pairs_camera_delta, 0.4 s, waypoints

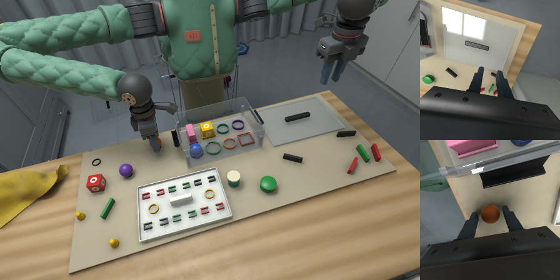R -181 5 755, 7 66 75, 28 70 -65, 54. L 351 -181 669, 7 67 74, 96 -25 13, 28. Camera 587, -8 -66 -74

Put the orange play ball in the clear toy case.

R: position x=+0 y=+1 z=+0 rotation rx=+0.0 ry=+0.0 rz=+0.1 grip=-22 | L: position x=+0 y=+0 z=+0 rotation rx=+0.0 ry=-0.1 rz=+0.1
